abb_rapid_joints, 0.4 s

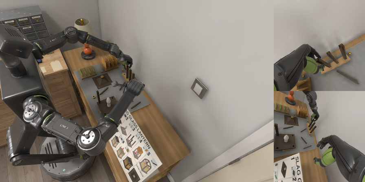R joints 113 60 -102 91 -65 62 159, 523 -261 343, 0 1 -100, 65 76 1, 41, tips 15 19 124, 24 75 126, 6 75 125, -10 41 65, -22 39 59. L joints 95 17 -117 59 81 -41 54, 690 113 165, 0 -8 -100, -100 0 0, 14, tips 15 -27 125, 15 -67 125, 7 -44 74, -10 -40 66, -22 -39 59. Torso joints 431. Base. Camera 192 -756 1130, 36 51 -78, 86 -50 8
T_ROB_R: MoveAbsJ [113.3,59.6,-102.3,90.9,-65.2,62.5,158.9], vmax, fine, tool0;
T_ROB_R: g_MoveTo 41.0;
T_ROB_R: Set_thumb [15.0,18.7,124.3];
T_ROB_R: Set_index [24.1,74.7,125.6];
T_ROB_R: Set_middle [6.2,74.8,125.1];
T_ROB_R: Set_ring [-9.8,40.7,65.5];
T_ROB_R: Set_little [-21.7,39.2,59.2];
T_ROB_L: MoveAbsJ [95.3,17.4,-117.4,58.5,80.6,-41.2,54.4], vmax, fine, tool0;
T_ROB_L: g_MoveTo 13.6;
T_ROB_L: Set_thumb [14.8,-27.0,124.8];
T_ROB_L: Set_index [14.8,-67.3,125.5];
T_ROB_L: Set_middle [6.7,-43.9,73.6];
T_ROB_L: Set_ring [-9.8,-40.3,66.0];
T_ROB_L: Set_little [-21.6,-39.0,59.0];
Set_torso [431.5];
Set_base [0.0,0.0,0.0];

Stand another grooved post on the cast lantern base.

T_ROB_R: g_MoveTo 41.4;
T_ROB_R: Set_thumb [14.5,18.9,124.3];
T_ROB_R: Set_index [24.2,75.4,125.6];
T_ROB_R: Set_ring [-9.8,40.7,65.6];
T_ROB_R: Set_little [-21.1,39.3,58.4];
T_ROB_L: g_MoveTo 0.7;
T_ROB_L: Set_thumb [14.9,-36.9,124.8];
T_ROB_L: Set_index [16.1,-57.3,125.7];
T_ROB_L: Set_middle [6.6,-44.1,73.4];
T_ROB_L: Set_little [-21.3,-38.9,58.6];
